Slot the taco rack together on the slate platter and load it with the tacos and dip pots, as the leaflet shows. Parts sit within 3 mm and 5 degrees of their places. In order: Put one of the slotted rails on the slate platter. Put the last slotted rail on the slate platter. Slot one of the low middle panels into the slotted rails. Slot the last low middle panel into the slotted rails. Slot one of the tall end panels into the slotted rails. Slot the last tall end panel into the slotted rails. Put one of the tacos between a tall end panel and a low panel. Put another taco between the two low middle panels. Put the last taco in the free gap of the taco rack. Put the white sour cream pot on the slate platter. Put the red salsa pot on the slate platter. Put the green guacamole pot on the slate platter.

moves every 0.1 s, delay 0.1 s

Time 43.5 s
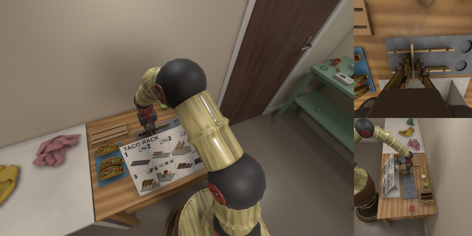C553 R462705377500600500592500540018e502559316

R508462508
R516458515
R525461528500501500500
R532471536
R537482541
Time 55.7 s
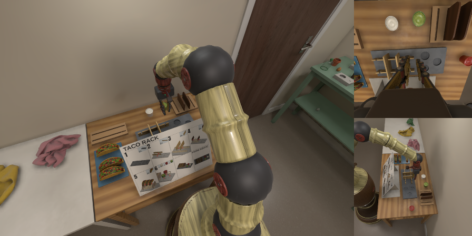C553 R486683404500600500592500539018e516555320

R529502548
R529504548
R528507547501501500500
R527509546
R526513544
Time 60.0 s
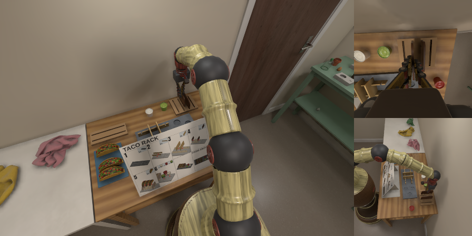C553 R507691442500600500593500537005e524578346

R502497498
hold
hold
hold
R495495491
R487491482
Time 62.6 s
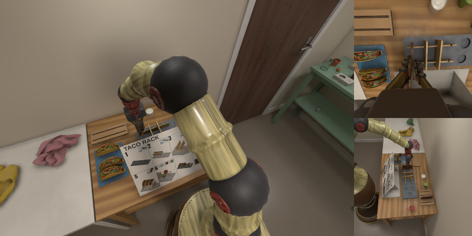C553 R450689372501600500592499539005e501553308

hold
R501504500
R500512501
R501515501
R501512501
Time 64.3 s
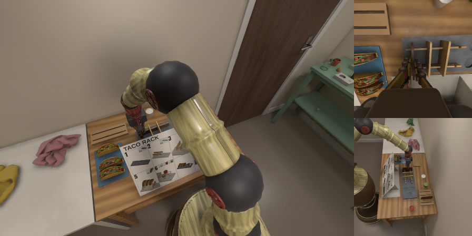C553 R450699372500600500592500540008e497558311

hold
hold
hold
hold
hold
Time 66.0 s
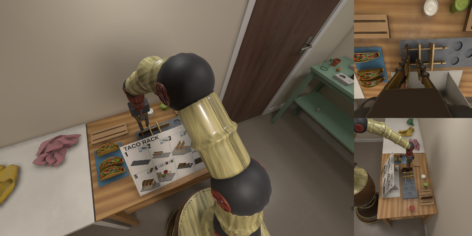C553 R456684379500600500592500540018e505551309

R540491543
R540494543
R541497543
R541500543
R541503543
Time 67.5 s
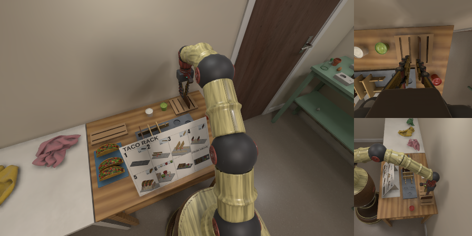C553 R513689442499600499593501537018e527577346

R505508504501500499500
hold
hold
hold
hold
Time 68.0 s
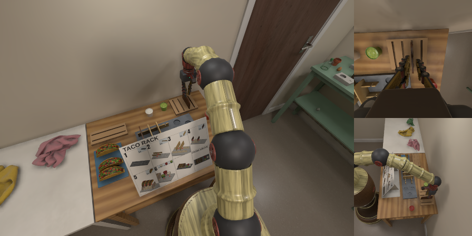C553 R517693446500600500593500537018e528581349

R500499499
R499499499
hold
hold
hold
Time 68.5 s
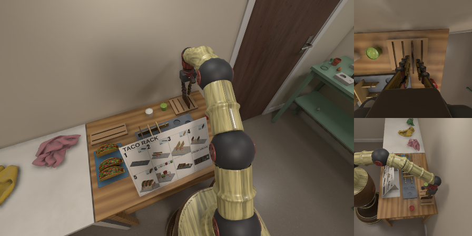C553 R516694446500600500593500537018e528581349

R501509498
R501520498
R500525498
R500517500500500500482
R500508499
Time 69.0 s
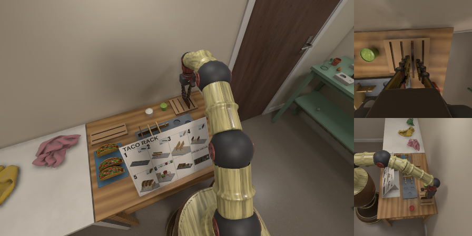C553 R516701446500600500593500537018e528584351

R501503498
hold
hold
hold
hold
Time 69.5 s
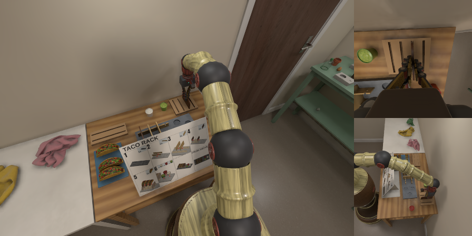C553 R516703446500600500593500537006e528586352

hold
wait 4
R501497499
hold
hold
hold
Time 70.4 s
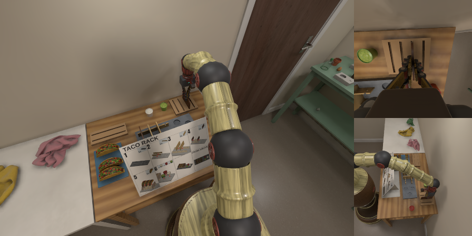C553 R517703446500600500593500537005e528586351

R500487498
R500475498
R500465499
R501468498
R501479499
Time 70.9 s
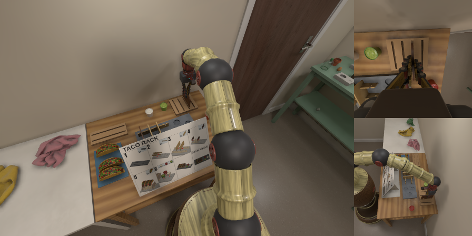C553 R517694445500600500593500537005e528582349

R501491499500500500500
hold
hold
hold
R495496489
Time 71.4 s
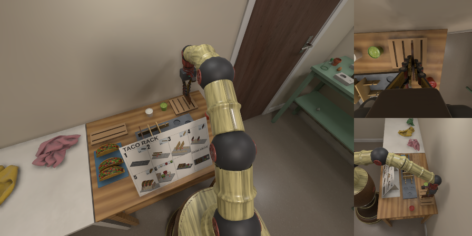C553 R517690445500600500593500537005e528579348

R489495477
R481493463
R476492453
R473492447499499500500
R473494446
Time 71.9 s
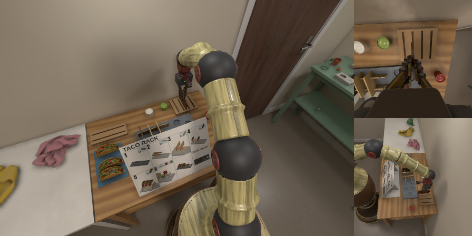C553 R508688431500600501593500537005e525570340

R473495447
R473497447
R474497446499499500500
R474498446
R475500449
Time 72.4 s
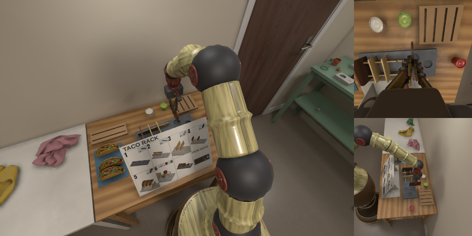C553 R494687404501600501592499539005e520557324

R477503454
R484507466499499501500
R490508479
R497506491
hold
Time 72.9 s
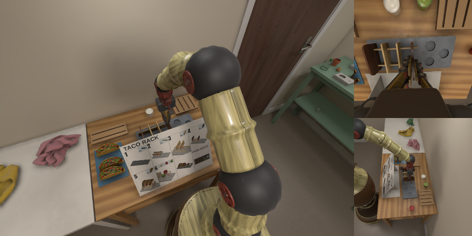C553 R485690388500600500592500540005e516552314

hold
hold
hold
R500505499
R500512499
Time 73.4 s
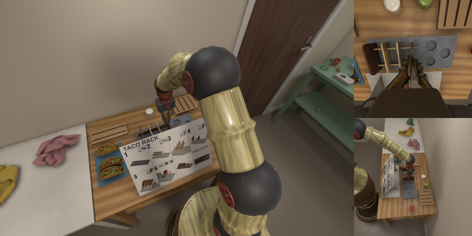C553 R485691387500600500592500540005e516552314

R501515499
R501512499
R502510499
R502509498
R501507498
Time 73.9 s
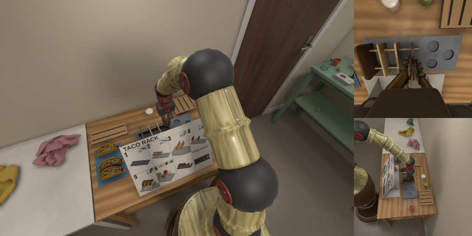C553 R485698387500600500592500540005e515555317

R501504499
R501502499
hold
hold
R501499499500501500514
R501499499500501500512
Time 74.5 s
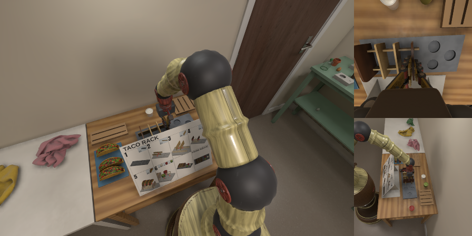C553 R485700387500600500592500540005e514556318

R501498499500500500500
hold
hold
hold
hold
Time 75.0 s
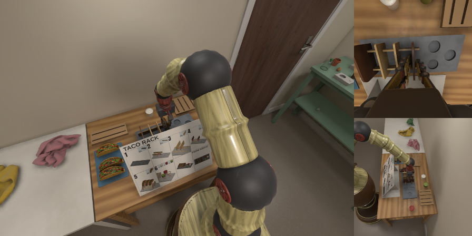C553 R485700387500600500592500539018e514556318

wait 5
R502499499
hold
hold
hold
R501487499
R499474499500499500500
R493460496500495500500
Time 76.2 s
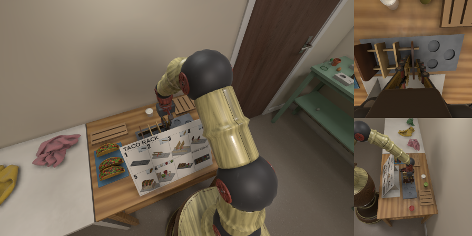C553 R485697387500600500592500539018e515555317

R485457492500491500528
R475463489500487500500
R468473487500483500500
R465484485499481500500
R465490485499481500500
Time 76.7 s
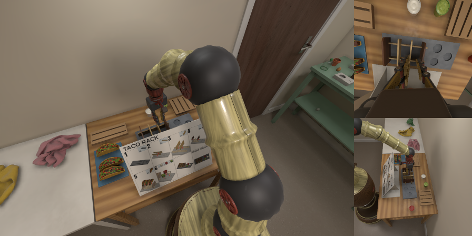C553 R474681383501600500582499558025e514548309

R465495485500481501500
R465497484500481501500
R465499484500480501500
R466501484500480501500
R465502485500481501500
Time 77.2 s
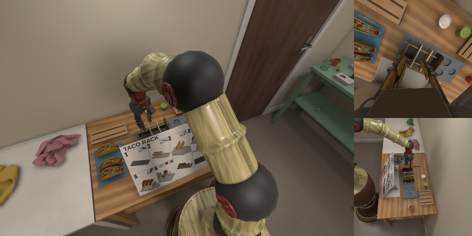C553 R456679376501600500558499582046e507549305

R465502485500481501500
R465504484500481500500
R465506484499481500500
R465506485500481501500
R465506485500481501500
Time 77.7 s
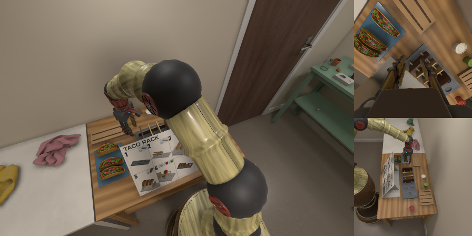C553 R438682369501600500528500596046e497552305

R466507484500481501500
R465508484500481501500
R465509485500481501500
R465510485500481501500
R466511484500481501500
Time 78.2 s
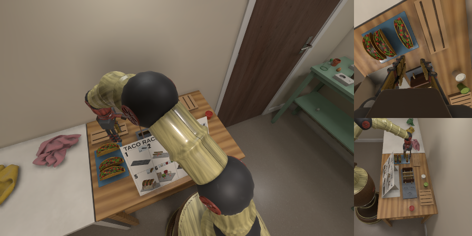C553 R419687361501600500495500600046e487558304

R466512484500481501500
R468513485500482501500
R471515487500484501500
R479514491500488501500
R487512495500493501500
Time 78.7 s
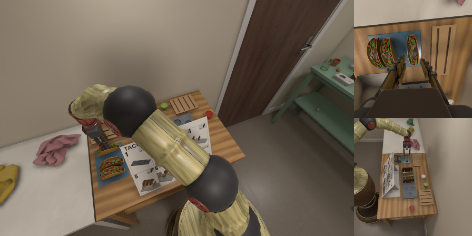C553 R403695355501600500465500594046e476566303

R496507497500497501500
hold
hold
hold
R501498499
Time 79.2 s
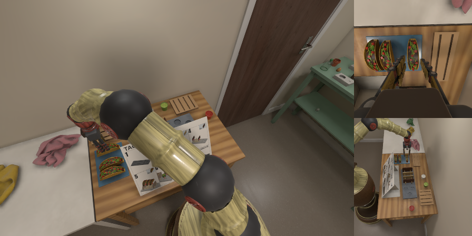C553 R401698354500600500461500592046e473569304

R500501499
R499507499
R499510499500499500500
R500510499
R500505500
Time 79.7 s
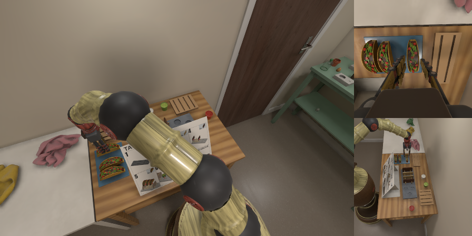C553 R400701354500600500460500592046e472571304

hold
hold
R502498499500500500490
R502499499
hold
Re495501503
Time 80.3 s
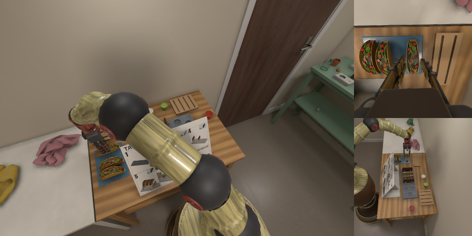C553 R400703354500600500460500592046e471572305

hold
hold
hold
hold
R501487499
R501475499
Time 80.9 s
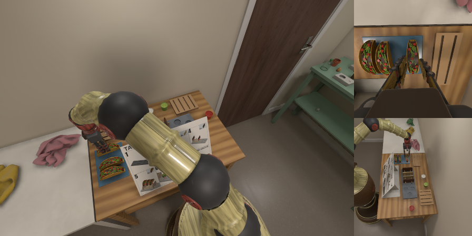C553 R400703354500600500460500592038e471571305

R501465499
R502467499
R502478499
R501490500
hold
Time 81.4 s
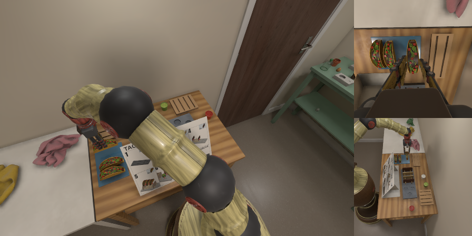C553 R400690354500600500460500592038e474565302

hold
hold
R507490500500503501500
R513483503500507501500
R523478508500512500500
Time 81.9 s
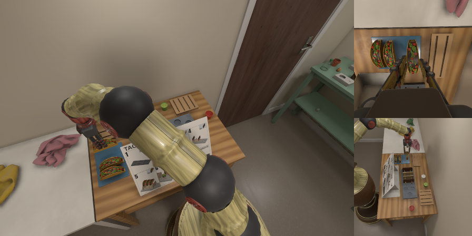C553 R401690354500600500461500592038e476565302

R531479511500516500500
R535482513500519500500
R536485513500520500500
R536488513500520499500
R535489513500519499500
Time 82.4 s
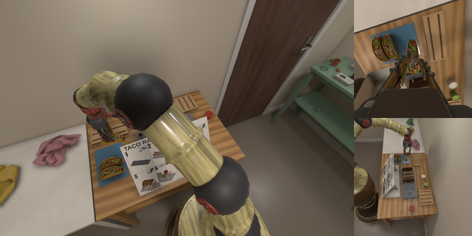C553 R414681359499600500488500599038e485557302

R535489513500519499500
R536490513500519500500
R536491513500520500500
R537492513500520500500
R536493513500520499500
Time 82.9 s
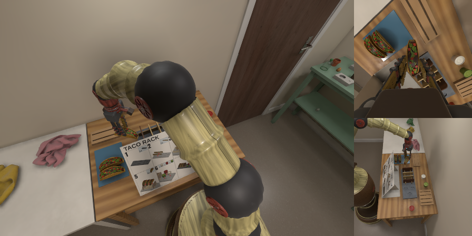C553 R432677366499600500522500598038e496551302

R536493513500519499500
R536494513500519499500
R536494513500519500500
R536495513500520500500
R536496513500520500500
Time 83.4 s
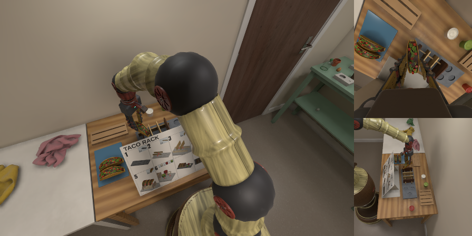C553 R449675373499600500553500585038e505548303

R536497513500520499500
R536499512500519499500
R536499513500519499500
R536501513500519500500
R534504512500519500500
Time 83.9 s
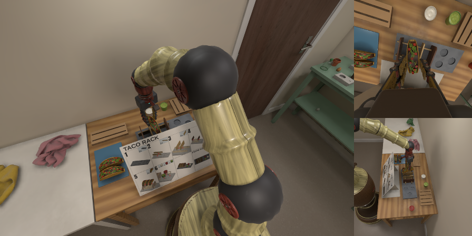C553 R466674380499600500579501562038e512546304

R531507511500517499500
R523509508501512499500
R515510505501507499500
R507507501500503500500
R503501500500501500500
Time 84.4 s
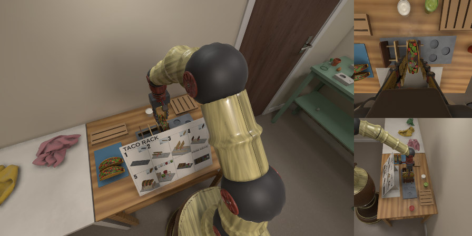C553 R479679384500600500592500540038e516547307

R501498499
hold
R501498499
R501503500
R501512500
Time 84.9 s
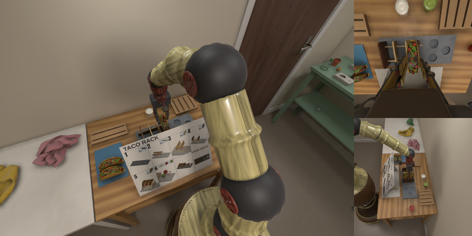C553 R480680384500600500592500539038e516547308

R501520500
R501522500
R501519499
R501514498
R501508499
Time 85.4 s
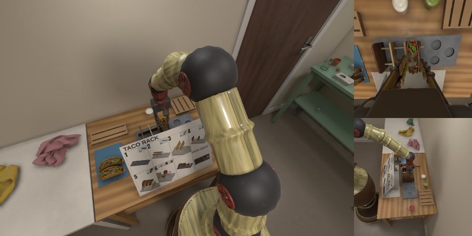C553 R480689385500600499592500539038e514551312

R502505499
hold
R501500499
R501499499
hold
hold
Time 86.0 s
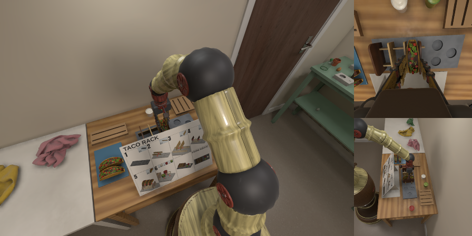C553 R480692385500600500592500539038e513552314

R501499499500500500508
hold
hold
hold
hold
hold
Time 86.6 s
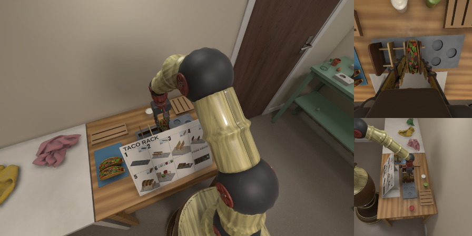C553 R480692385500600500592500540046e513552314

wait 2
R499487498500499500500
R495476496500497500500
R485465490501493500500
R475465482500489500500
R465469477500485500500
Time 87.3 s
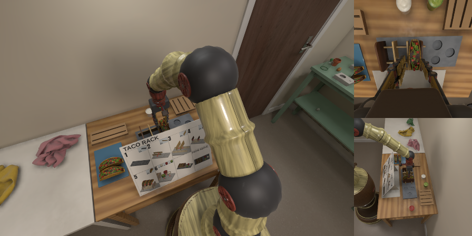C553 R477685383500600500590500543046e514549309

R462478476500483500500
R461485475499482500500
R462488475499482501500
R463491474499482501500
R464493473500482501500
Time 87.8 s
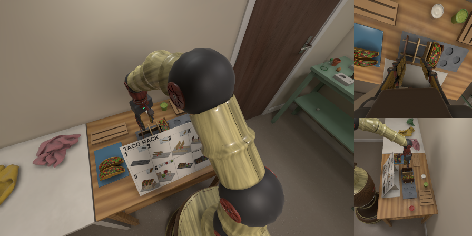C553 R458675372501600500574499567046e509545301

R464496473500482501500
R464498473500482501500
R465500473499482500500
R466501473499481500500
R468502473499481501500
